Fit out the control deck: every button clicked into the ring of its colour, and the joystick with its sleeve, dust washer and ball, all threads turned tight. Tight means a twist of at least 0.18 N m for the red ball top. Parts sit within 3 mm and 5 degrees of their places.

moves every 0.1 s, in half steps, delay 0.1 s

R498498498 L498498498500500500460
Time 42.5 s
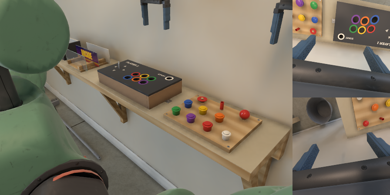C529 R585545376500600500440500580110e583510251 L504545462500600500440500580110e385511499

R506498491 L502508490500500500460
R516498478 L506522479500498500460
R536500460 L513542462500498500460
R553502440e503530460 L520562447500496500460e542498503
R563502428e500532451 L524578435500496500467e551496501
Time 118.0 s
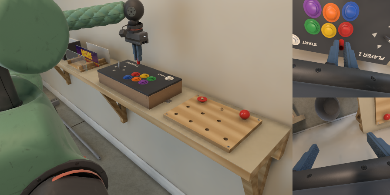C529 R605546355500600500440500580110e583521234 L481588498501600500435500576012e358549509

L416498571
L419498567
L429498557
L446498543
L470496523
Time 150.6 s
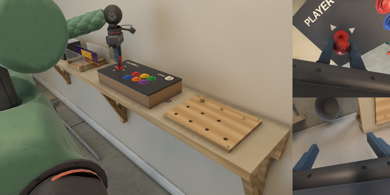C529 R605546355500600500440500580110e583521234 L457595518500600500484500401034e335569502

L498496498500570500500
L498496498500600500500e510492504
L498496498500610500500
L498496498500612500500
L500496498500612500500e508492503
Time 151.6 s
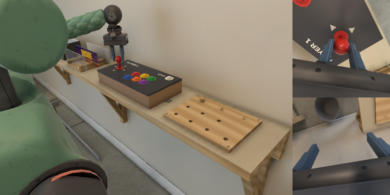C529 R604546355500600500440500580110e583521234 L457595518500600500404500528034e335569502

L500496498500614498500
L500496498500614498500
L500496498500614500500
L500496498500614500500
L501496496500612500500
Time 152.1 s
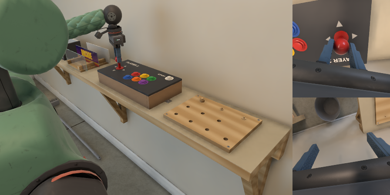C529 R605546355500600500440500580110e583522234 L457595518500600500477500597034e335569502

L501496496500614498500e510494504
L501496496500612498500
L501496496500612500500
L501496496500612500500
L501496496500614500500e508494503
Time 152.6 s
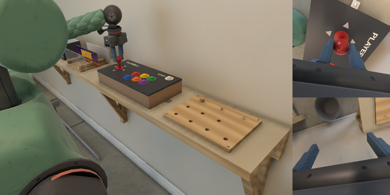C529 R604546355500600500440500580110e583521234 L457595518500600500572500570034e335569502

L501496496500614500500
L501496496500614500500
L501496496498614500500e508492503
L501496496498612500500
L499496496500612498500
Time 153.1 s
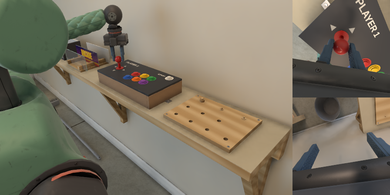C529 R605546355500600500440500580110e583522234 L457595518500600500596500472034e336569502

L499496496500612498500
L499496496500612500500
L499496496500588500500e508494503
L499496496500544500500
hold
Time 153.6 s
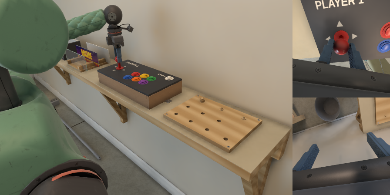C529 R605546355500600500440500580110e583521234 L457595518500600500531500405034e336570502

hold
L499496496500498500508
hold
hold
hold
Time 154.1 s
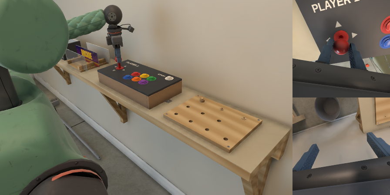C529 R605546355500600500440500580110e583521234 L457595518500600500526500403042e335569502

L500498498500492500500
L500498498500454500500
L500496498500412500500
L498496498500392500500
L498496498500388500500e506488501
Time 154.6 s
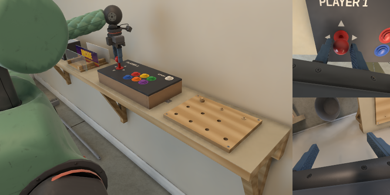C529 R605546355500600500440500580110e583521234 L457595518500600500556500417042e336570502

L498496498500388500500
L501494496500382500500
L501498496500386500500
L500498498500388500500
L498496498500386500500
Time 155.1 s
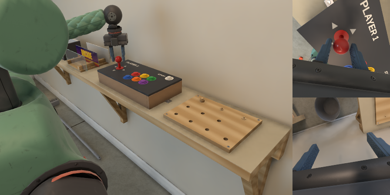C529 R605546355500600500440500580110e583522234 L457595518500600500600500506042e335569502

L498496498500386500500e510492504
L501496496500388502500
L501496496500388502500
L500498498500388500500
L498496498502386500500e506490501
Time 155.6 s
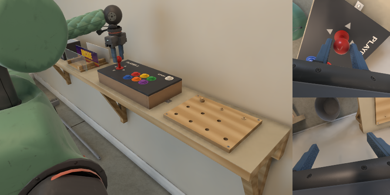C529 R604546355500600500440500580110e583521234 L457595518500600499545501589042e335569502

L498494498502388500500
L498492498500382500500
L501496496500386500500
L501498496500388500500
L500498498500388500500
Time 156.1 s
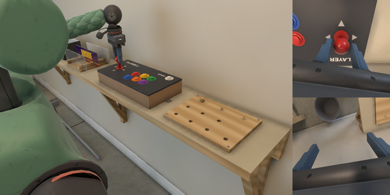C529 R604546355500600500440500580110e583522234 L457595518500600500444500583042e335569502

L498496498500386500500e508492503
L498496498500386500500
L499496496500390500500
L498498498500390500500
L500496498500386500500e510492504
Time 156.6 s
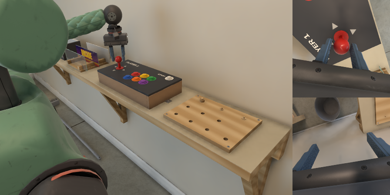C529 R604546355500600500440500580110e583521234 L457595518500600500400500495042e335569502

L500496498500388500500
L499496496502388500500
L499496496502386500500e510492504
L500496498500396500500
L500496498500434500500
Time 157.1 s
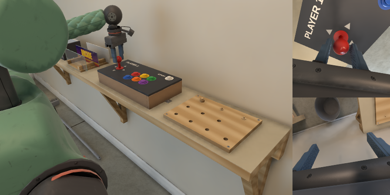C529 R605546355500600500440500580110e583521234 L457595518500600500455500411042e335569502

L498498498500474500500
L499496496
hold
L501496496500502500489
L500496498
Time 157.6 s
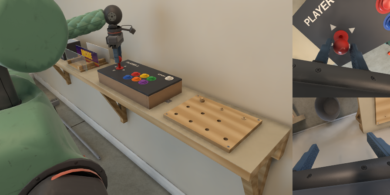C529 R605546355500600500440500580110e583521234 L457595518500600500484500401042e335569502

hold
hold
L498496498500508500500
L498496498500546500500
L498496498500588500500
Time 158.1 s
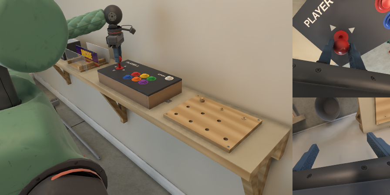C529 R605546355500600500440500580110e583521234 L457595518500600500477500403033e335569502

L498496498500610500500e508494503
L498498498500614500500
L498498498500612500500
L500498498500612500500e506494503
L500498498500614498500
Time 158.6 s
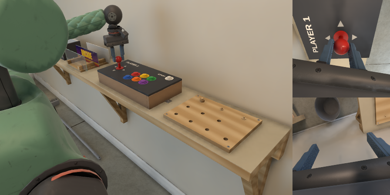C529 R605546355500600500440500580110e583521234 L457595518500600500406500467033e335569502

L500498498500612500500
L500498498500614500500
L500498498500614500500e506494503
L500498498500612498500
L500498498500612498500
